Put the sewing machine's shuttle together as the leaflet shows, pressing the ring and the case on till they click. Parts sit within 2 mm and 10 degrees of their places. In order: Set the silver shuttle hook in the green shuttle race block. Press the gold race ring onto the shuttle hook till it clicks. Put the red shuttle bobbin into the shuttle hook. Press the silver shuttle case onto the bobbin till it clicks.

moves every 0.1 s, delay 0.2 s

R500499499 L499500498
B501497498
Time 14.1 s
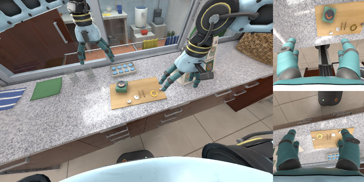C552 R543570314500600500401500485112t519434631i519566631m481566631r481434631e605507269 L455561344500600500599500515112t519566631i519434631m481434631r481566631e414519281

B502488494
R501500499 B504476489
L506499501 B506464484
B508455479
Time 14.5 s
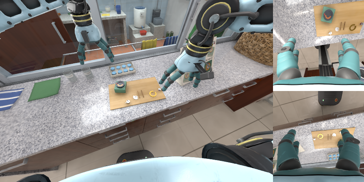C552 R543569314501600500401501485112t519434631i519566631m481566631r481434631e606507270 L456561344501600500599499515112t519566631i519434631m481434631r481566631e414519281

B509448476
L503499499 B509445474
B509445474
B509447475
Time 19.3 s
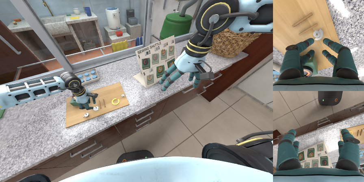C552 R543569314500600500401500485112t519434631i519566631m481566631r481434631e605507269 L425632323500600499491499400022t519519631i519481631m481481631r481519631e384550264

L502515501t500501501i500500501m500500501r500500501
L501514500t500493498i500511496m500511496r500489496
L500511499t500505503i500494504m500496503r500504503
L500509499i500490505m500492504r500508504
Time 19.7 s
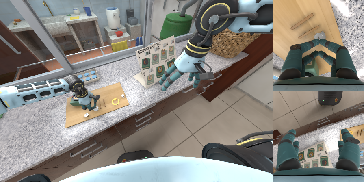C552 R543570314500600500401500485112t519434631i519566631m481566631r481434631e605507269 L426638324500600500490500401000t519510628i519495627m481493627r481507627e385552267

Li500489504m500492503
Lt500503501i500490503
Li500496501
hold
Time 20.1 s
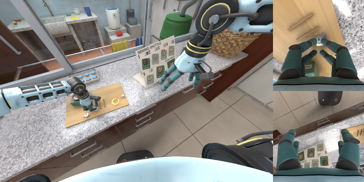C552 R543570314500600500401500485112t519434631i519566631m481566631r481434631e605507269 L426641324500600500490500401010t519514630i519487631m481487631r481513631e386553267

Lr500501500
Li500501500
Lt500496500i500505500m500504500r500494500
Lr500494500
Li500505500m500504500
Lt500496500i500505500m500504500r500494500
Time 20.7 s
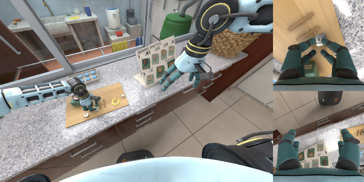C552 R543570314500600500401500485112t519434631i519566631m481566631r481434631e605507269 L426641324500600500490500401011t519513631i519487631m481487631r481513631e386553267

Lt500496500i500505500m500504500r500494500
Lt500496500i500505500m500504500
Lt500501500i500500499m500505500
Lt500498499i500505498m500503499r500496498
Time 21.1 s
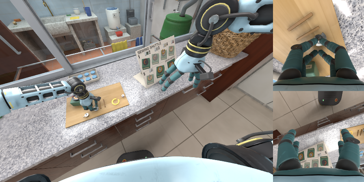C552 R543570314500600500401500485112t519434631i519566631m481566631r481434631e605507269 L426641324500600500490500401003t519510631i519491632m481491631r481506632e386553267

Lt500495498i500509496m500506497r500492496
Li500508497
L500498499m500506497
L500496499
L500492499
L500488499
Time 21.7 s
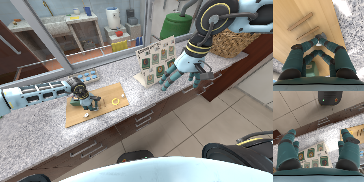C552 R543570314500600500401500485112t519434631i519566631m481566631r481434631e605507269 L426641324500600500490500401001t519509631i519492631m481492631r481505631e386553267

L500485499
L501483499
L501484499
L501486499
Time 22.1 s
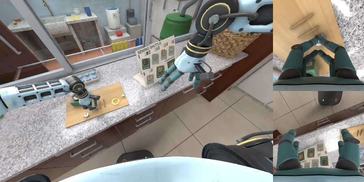C552 R543570314500600500401500485112t519434631i519566631m481566631r481434631e605507269 L425638324500600500490500401001t519509631i519492631m481492631r481505631e385552266

L500490499
hold
hold
hold
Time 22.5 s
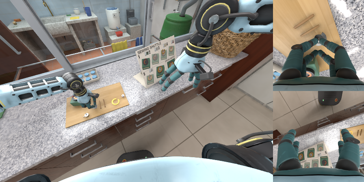C552 R543570314500600500401500485112t519434631i519566631m481566631r481434631e605507269 L426633324500600500490500401001t519509631i519492631m481492631r481505631e385550266

L500498499500496500500
L499496498500491500500
L497493498500481500500
L495490497500472500500
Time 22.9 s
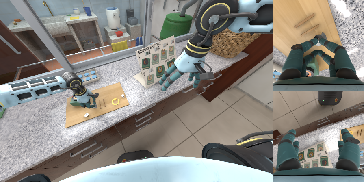C552 R543570314500600500401500485112t519434631i519566631m481566631r481434631e605507269 L425633324500600500492500400001t519509631i519492631m481492631r481505631e385550265

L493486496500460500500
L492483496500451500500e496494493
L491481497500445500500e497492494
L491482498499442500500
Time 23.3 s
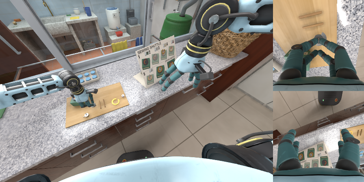C552 R543570314500600500401500485112t519434631i519566631m481566631r481434631e605507269 L424629324500600500527500404001t519509631i519492631m481492631r481505631e383550263

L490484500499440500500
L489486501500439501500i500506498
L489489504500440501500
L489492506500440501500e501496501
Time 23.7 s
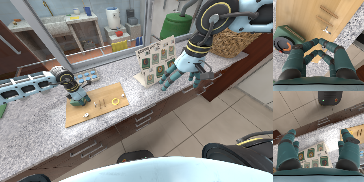C552 R543569314500600500401500485112t519434631i519566631m481566631r481434631e605507269 L420623323501600500582499443000t519507630i519494630m481492631r481505631e382547261

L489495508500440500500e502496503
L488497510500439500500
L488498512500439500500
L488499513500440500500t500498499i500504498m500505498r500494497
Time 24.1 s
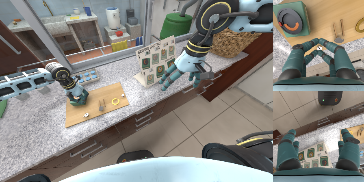C552 R543569314500600500401500485112t519434631i519566631m481566631r481434631e605507269 L417621325500600500600500501000t519507630i519495631m481492631r481505631e382546260

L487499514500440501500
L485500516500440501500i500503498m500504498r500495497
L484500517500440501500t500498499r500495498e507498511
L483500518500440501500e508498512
